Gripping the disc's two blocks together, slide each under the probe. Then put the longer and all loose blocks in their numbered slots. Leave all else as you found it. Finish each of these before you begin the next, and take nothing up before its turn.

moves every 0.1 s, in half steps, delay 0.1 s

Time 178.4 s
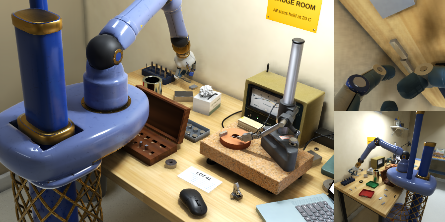C529 R533724745520583552404505528009t500500647i516509609m483509608e501611663

R500498500
hold
R503504501
R508512504500502500500
R512518507498502501500
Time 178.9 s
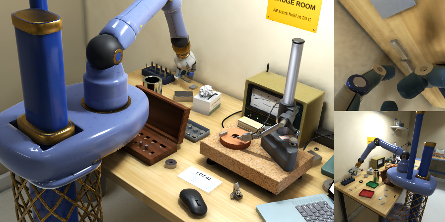C529 R534724745520583552404506528009t500500647i516509609m483509608e501612663

R509522506
R505518504501500502500
R503518501
R502512499500500500500
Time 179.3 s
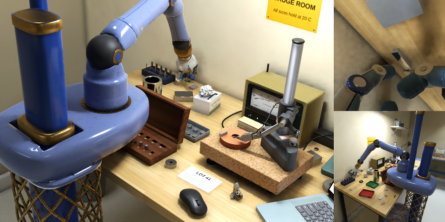C529 R535729746520584551404505529009t500500647i516509609m483509608e503616664

R496508498
R495502496498500501500
R493500493497500502500
R491500489495500503500
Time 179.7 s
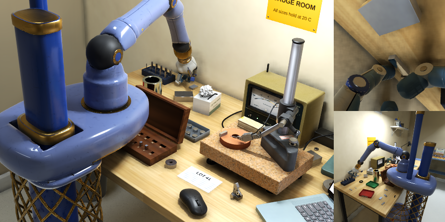C529 R535730746519584551404505529009t500500647i516509609m483509608e503618664

R485498488493500504500
R484498487493500504500
R483498485491500504500
R482498483491498504500
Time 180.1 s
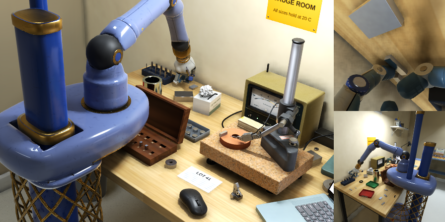C529 R532730743517587547404503529009t500500647i516509609m483509608e503616663

R481500482492498506500
R482500483492500506500
R482498483492500506500
R482498483492500506500
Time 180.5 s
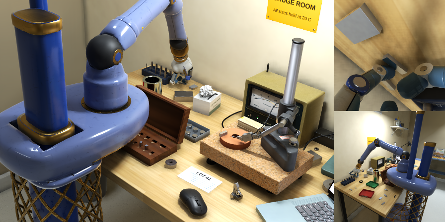C529 R528730740514590541404502528009t500500647i516509609m483509608e502613663

R483500482492500506500
R482500483492498506500
R482498483491498504500
R486498486491500504500
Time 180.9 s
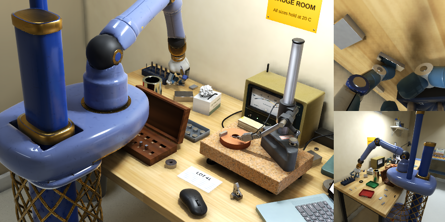C529 R524730736510593536404500528009t500500647i516509609m483509608e502611662

R489500491
R495494496497500502500
R500478500498498501500
R506464506503492501500
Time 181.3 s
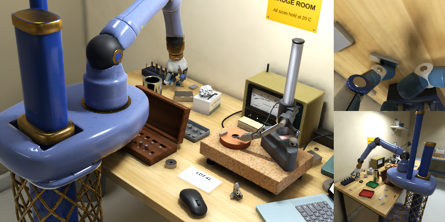C529 R522730733508594532404499528009t500500647i516509609m483509608e502610661

R507458510509478499500
R507460517514464496500
R506470527517454493500
R504480538518450491500
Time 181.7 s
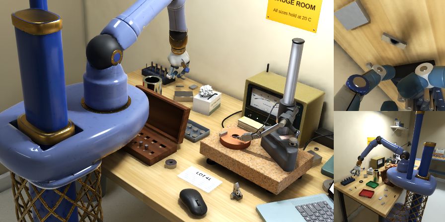C529 R522722736505592538401500512009t500500647i516509609m483509608e507607656

R503496544516454487500
R500510548513458487500
R502516549513460487500
R501514545513464487500
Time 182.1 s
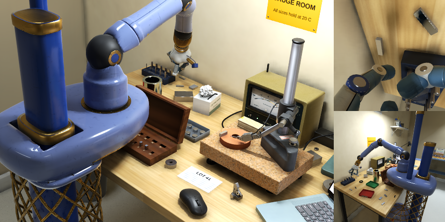C529 R523720745497588548403509478009t500500647i516509609m483509608e516615652

R502510535509472489500
R499508524507482493500
R498504511505492497500
hold
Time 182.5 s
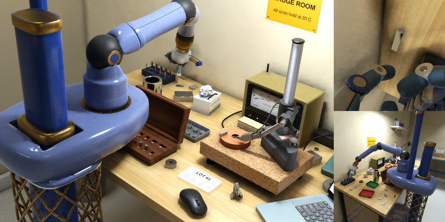C529 R523723754493585552411518458009t500500647i516509609m483509608e519626653

hold
R500502500500500500500
hold
hold
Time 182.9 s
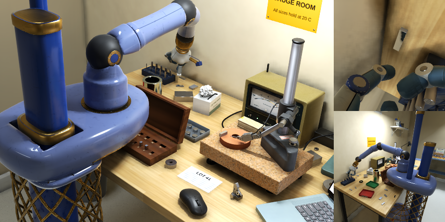C529 R523723754493584553412519458009t500500647i516509609m483509608e519626653

R499510506
R496522512500498500500
R496526512
R498524508
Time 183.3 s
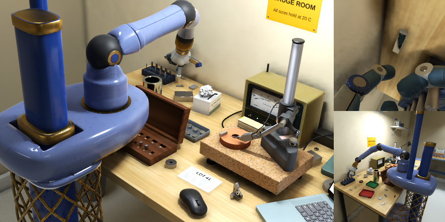C529 R522725755493585553412519457009t500500647i516509609m483509608e519629654

R502520503
R501520502
R502510499
R504504495
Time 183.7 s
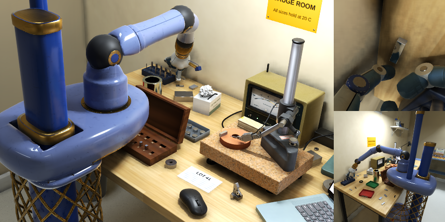C529 R522730757492584553412519457009t500500647i516509609m483509608e518633655

R507500493
R509500489
R511498488
R514498486
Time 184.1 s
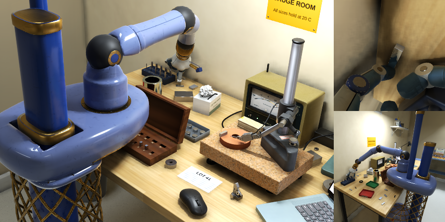C529 R523730755493584553412519457009t500500647i516509609m483509608e519633654

R514500486
R513500484
R512500485
R511498488
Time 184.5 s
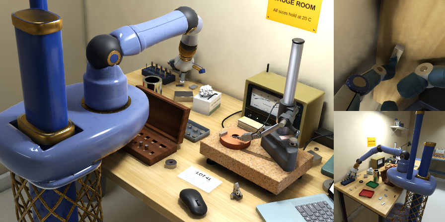C529 R526730752493584553412519457009t500500647i516509609m483509608e521633651

R509498492
R506496494
R501486497498504501500
R497474499498510501500
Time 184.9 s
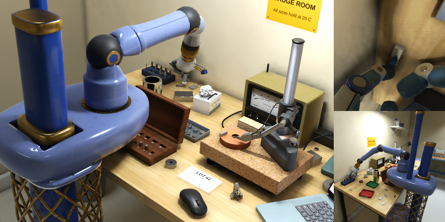C529 R528730750493584553412519457009t500500647i516509609m483509608e523632650

R497472495497524502500
R501476490496540505500
R504482488494556506500
R506486487496564505500
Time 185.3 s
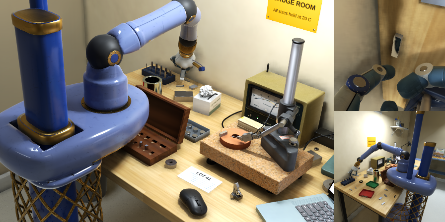C529 R528725749500585552405517473009t500500647i516509609m483509608e518622653

R508492490499564503500
R510500493500556500500
R509502496499542498500
R507502500499530498500
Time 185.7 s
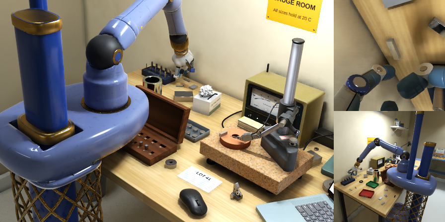C529 R531724746520586547402513517009t500500647i516509609m483510608e499611664

hold
R500502500499504498500
hold
hold
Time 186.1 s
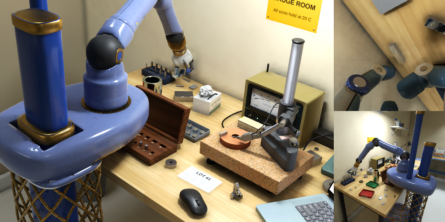C529 R532724746526586544406513530009t500500647i516509609m483510608e492611668

R506508506502502499500
R513516513505502497500
R512520511
R507520507
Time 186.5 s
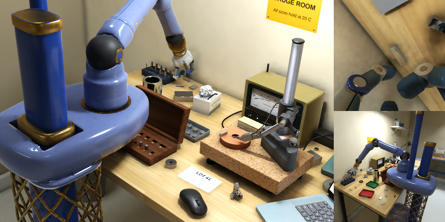C529 R533726747528585545406514531009t500500647i516509609m483510608e491614669

R504520502502500499500
R501516502
R499510498500500500500
R497502495498500501500
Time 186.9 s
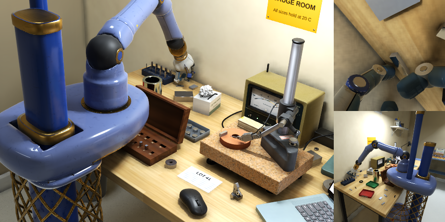C529 R534730748528584546406514531009t500500647i516509609m483510608e492618670

R493500493497500502500
R490500492497500502500
R488500489496500505500
R486498486494498506500
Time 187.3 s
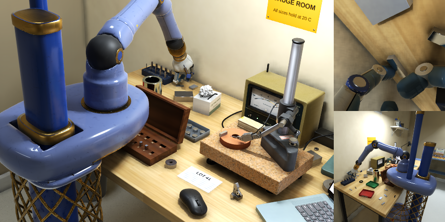C529 R533730747527585544406514531009t500500647i516509609m483510608e492617670

R485498484494498506500
R486498486494500506500
R484498487494500506500
R486500486496500505500
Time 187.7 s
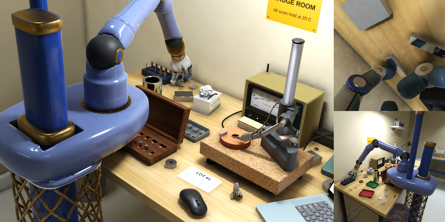C529 R530730744523588541405511530009t500500647i516509609m483510608e493615668

R489500488496500505500
R494496494
R499482498499502503500e496488498
R500470500499508506500e494480494
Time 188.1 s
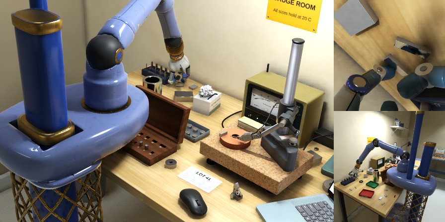C529 R527730741521590539405509530009t500500647i516509609m483510608e494613667

R499468496497524514500e497480492
R500470493497540521500e498484494
R499470491496556527500e493486497
R497468488494566530500e490488499
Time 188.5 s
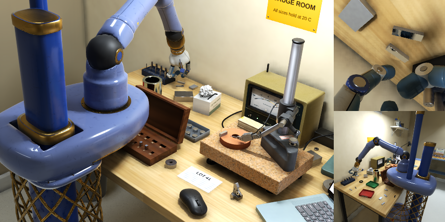C529 R527724740518592534411501545009t500500647i516509609m483510608e493609666

R494470484493572529500e487490502
R496474483492574527500e485494503
R496476483493576526500e484496506
R497478481494576523500e484496506
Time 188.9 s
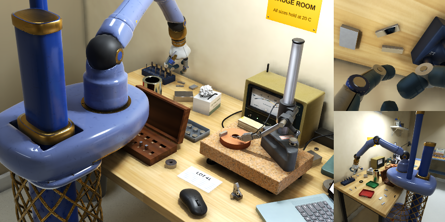C529 R526718737513597522447488584009t500500647i516509609m483510608e490607666

R496480479493576522500e483498507
R496482476492578520500e482498505
R496484479491578516500e484500506
R496484479490576514500e487502506
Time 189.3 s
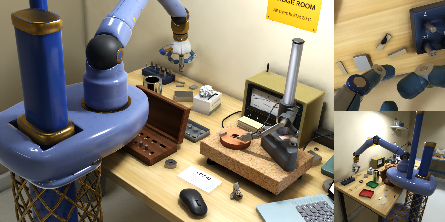C529 R525713732506599512505488599009t500500647i516509609m483510608e487606667

R496486479491570511500
R497488481491560508500
R497490488492544506500
R499494491493528504500
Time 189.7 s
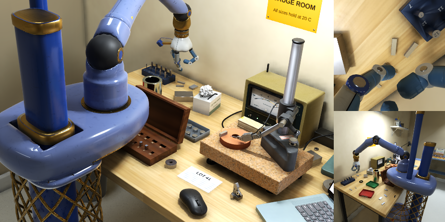C529 R524710727502600503555497584009t500500647i516509609m483510608e484606668

R499498496497516502500
hold
hold
Rm500500501
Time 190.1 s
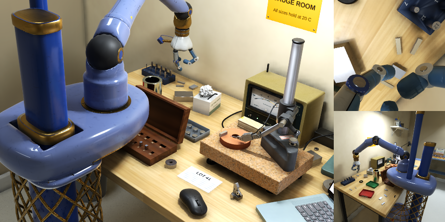C529 R524709726500600500566500575009t500500647i516509609m483510608e484606669

Rt500488504i503502511m497502511
Rt500464508i518510531m483510531
Rt500443505i540524537m460523537
Rt500439497i548528524m452527524
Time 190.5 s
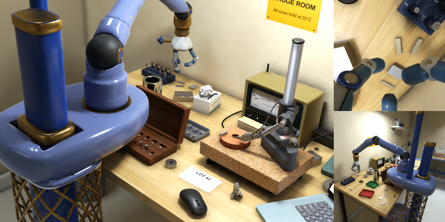C529 R524710726500600500566500575041t500475654i526515632m474515632e484606669

Rt500459494i533519508m467519508
Rt500479494
Rt500489496i507504499m493504499
Ri505503499m496503499
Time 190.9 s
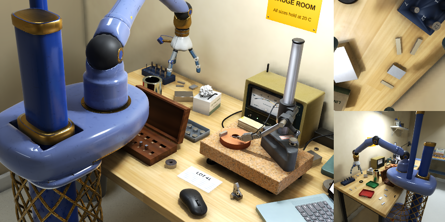C529 R524710726500600500566500575139t500423649i567539648m433539648e484606669

Rt500502499i499500499m501500499
Rt500510499i492495499m508496499
Rt500513499i491495499m509494499
Rt500510499i491495499m509494499
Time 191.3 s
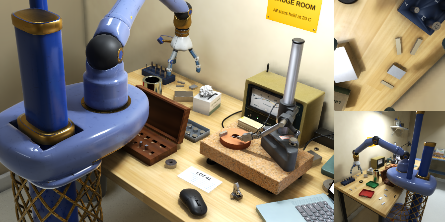C529 R524710726500600500566500575131t500427647i564537647m436537647e484606669

Rt500507500i496498500m504497500
Rt500504500i495497500m505497500
Rt500496501i497498501m503498501
Rt500496501i494496501m507496501
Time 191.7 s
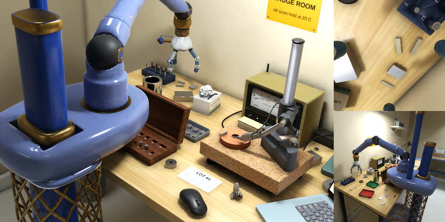C529 R524710726500600500566500575114t500436647i557533647m443532647e484606669

Rt500500499i498499500m502499500
Rt500505499
Rt500505500i497498500m503498500
Rt500502500i501500500m499501500
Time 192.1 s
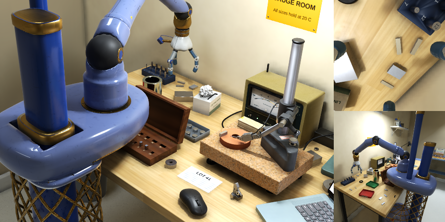C529 R524710726500600500566500575110t500436646i554531647m446531647e484606669

Rt500502500i497498500m503498500
Rt500503500i496498500m504498500
Rt500504500i497498500m504498500
Rt500509500i493496500m507496500
Rt500511500i490495500m510495500
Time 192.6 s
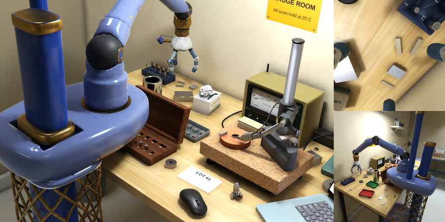C529 R524710726500600500566500575101t500440647i550529647m450528647e484606669

Rt500509500i491495500
Rt500506500i496498500m504498500
Rt500495500m502499500
Rt500501500i494496499m506496499
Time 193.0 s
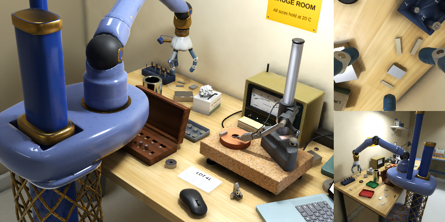C529 R524710726500600500566500575080t500451647i541524647m459524647e484606669

Rt500501500i499499500m501499500
Rt500506499i496498499m503498499
Rt500502500i501501500m498501500
Rt500502500i497498499m503498499
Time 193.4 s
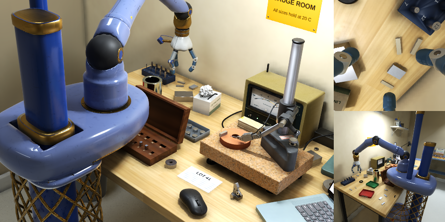C529 R524710726500600500566500575073t500453646i538522646m463522646e484606669

Rt500503500i495497499m505497498
Rt500505498i496498494m504498494
Rt500509493i493496488m507496488
Rt500511489i492496488m508496489
Rt500511489i497498494m502499494
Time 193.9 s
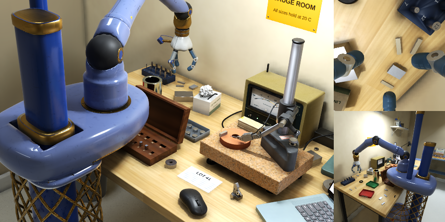C529 R524710726500600500566500575060t500459644i531518640m469518640e484606669

Rt500508493i497498497m503498497
Rt500503501i499499500m501499500
Rt500495505i498499498m502498498
Rt500495502i499499500m501499500
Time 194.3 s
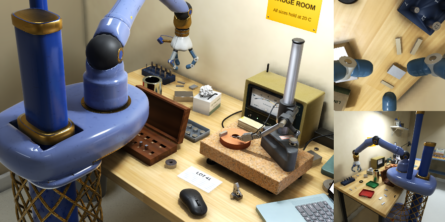C529 R524710726500600500566500575044t500471634i526515633m474515633e484606669

Rt500499497i499499499m501499499
Rt500503496i497498499m503498499
Rt500503497i499500500m501500500
Ri499500500m501500500
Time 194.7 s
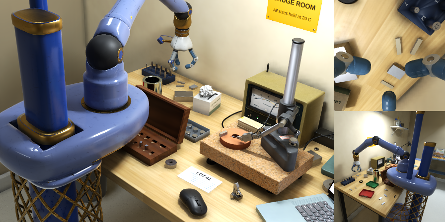C529 R524710726500600500566500575042t500468634i524514632m476513632e484606669

R501500502500502500500t500501499i498499500m502499500
R505506518500516500500t500503500i496498501m504498501
R509516539500534500500t500509500i492495501m508495501
R513528559500548500500t500512500i496498500m504498500
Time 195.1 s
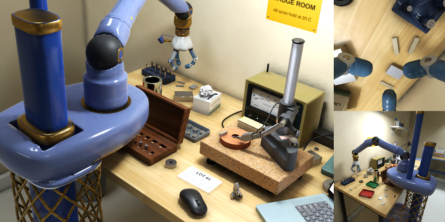C529 R524710729500600500572500569036t500471633i521513633m479512633e484608670

R513538563500552500500t500506500i495497500m505497500
R508542541503534501500t500502500
R503540515503514501500t500502500
R501524502t500500499i498499499m502499499
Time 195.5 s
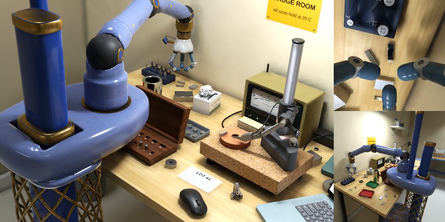C529 R526718739499600499589501546022t500480633i516509633m484509633e487627674

Rt500502499i497498498m503498498
Rt500500499i499499500m501500500
Rt500502501i501500501m499501501
R502502499t500501501
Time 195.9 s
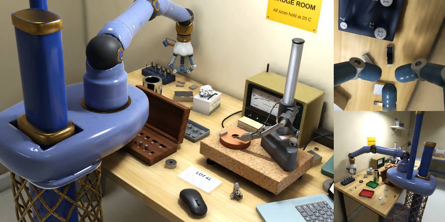C529 R527721739499600500589501545018t500481632i514508632m486508632e488629675

R507516496502502499500i501501500
R513534491
R517542489500504500500
R519542490
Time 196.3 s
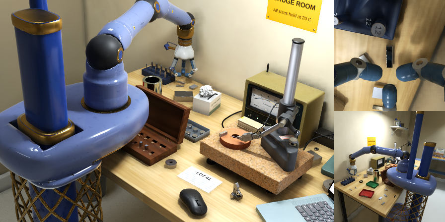C529 R528726738500600500590500544019t500482633i515509633m485509633e488631674

R513534491
R505526497
R502522499
R501518502
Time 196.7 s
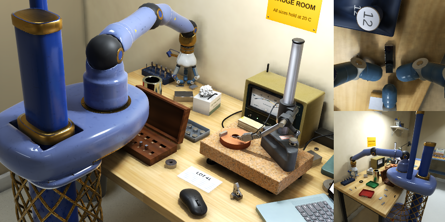C529 R531733737500600500590500543019t500482633i515509632m485509633e491637674

R500512500
R499508498500502500500
hold
hold
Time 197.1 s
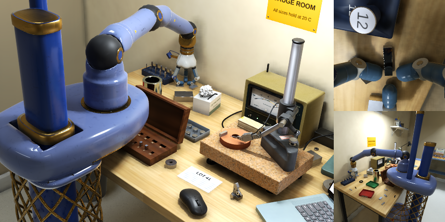C529 R531734737501600500591499542019t500482633i515509632m485509632e491639674

R498504501t500503500i498499500m501499501
R497500502t500505500i496497500m503498501
Rt500505500
Rt500505500i496497500m504497500
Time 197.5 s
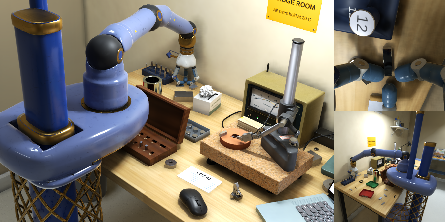C529 R531734737501600500591499542014t500486633i513507633m487508633e491639674

Rt500500499i499500499m501499499
Rt500501498i498499498m502499498
Rt500502499i497498498m502499499
Ri498498499
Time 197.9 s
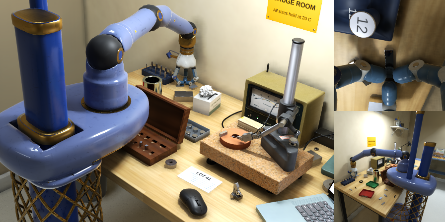C529 R530734737500600500591500542010t500487632i511507632m489506632e491639674

hold
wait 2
R497494499t500501499
R497490499
R497488502
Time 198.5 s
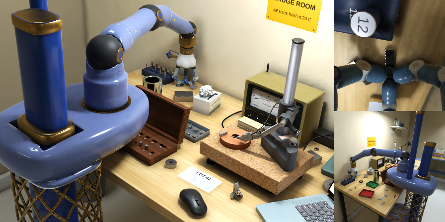C529 R530733737500600500591500542008t500488633i511507633m491505632e491638674

R495488503i499498499m499500500
R493488504
R493488504498500501500
hold
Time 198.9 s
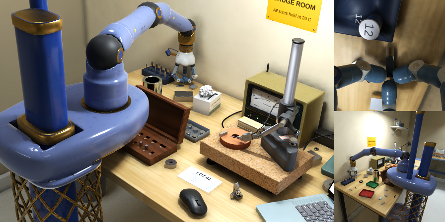C529 R529731738500600500591500542009t500487633i511507633m490505632e490636674

hold
hold
hold
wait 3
R496478491498500497500t500502498i498497498m501500499
